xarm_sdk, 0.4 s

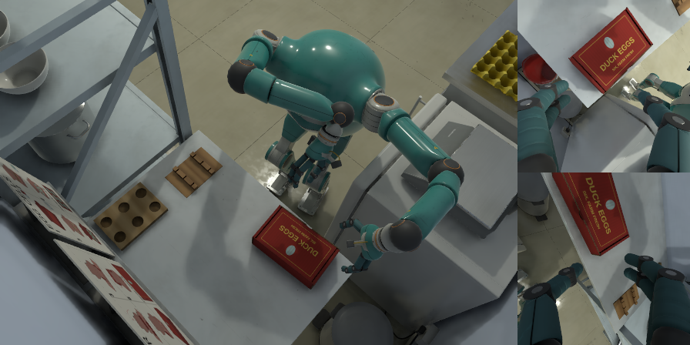R 446 150 186, 59 -5 -81, 73 -39 56, 59, tips 0 -39 146, 12 37 147, -12 38 147. L 558 360 200, 8 -40 -91, -76 -61 21, 100, tips 0 59 146, 12 -58 147, -12 -57 147. Base. Camera 1022 332 1376, -39 -23 -89, -56 83 4
right.set_servo_cartesian([445.8, 149.7, 185.5, 145.2, -11.3, 69.8])
right.set_gripper_position(401)
right.move_thumb(0.0, -39.1, 145.8)
right.move_index(11.5, 37.5, 146.9)
right.move_middle(-11.5, 37.6, 146.6)
left.set_servo_cartesian([558.1, 360.0, 199.8, 167.2, -20.7, -46.5])
left.set_gripper_position(673)
left.move_thumb(0.0, 59.4, 145.8)
left.move_index(11.5, -57.6, 146.7)
left.move_middle(-11.5, -57.4, 146.8)
base.move(0.0, 0.0, 0.0)

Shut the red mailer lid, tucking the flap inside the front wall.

right.set_servo_cartesian([446.3, 148.6, 186.5, 145.5, -11.2, 69.4])
right.set_gripper_position(403)
right.move_thumb(0.0, -38.6, 146.0)
right.move_index(11.5, 37.8, 146.9)
right.move_middle(-11.5, 37.9, 146.7)
left.set_servo_cartesian([556.2, 362.4, 200.8, 167.0, -20.5, -46.6])
left.set_gripper_position(675)
left.move_thumb(0.0, 58.9, 145.4)
left.move_index(11.5, -58.3, 146.2)
left.move_middle(-11.5, -57.8, 146.8)
base.move(0.1, 0.1, 0.0)
